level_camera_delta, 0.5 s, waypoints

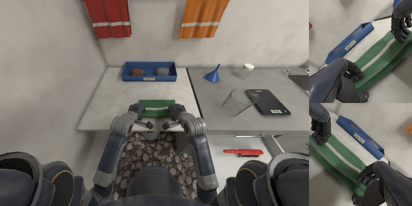R 104 538 329, -7 97 25, -18 -26 95, 34, tips 16 22 124, 21 70 125, 4 71 125, -12 71 121, -28 73 109. L -76 539 331, 7 97 25, -18 25 -95, 34, tips 15 -22 124, 21 -70 125, 4 -71 125, -13 -70 122, -28 -74 109. Base. Head 0 52. Camera 838, 0 79 62, 100 0 0

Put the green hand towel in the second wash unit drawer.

R500501507515501504486t500506500i500490500m500492500r500492500l501490500 L500502507515500498487t500494500i500508500m500508500r500512500l500510500 B500500500
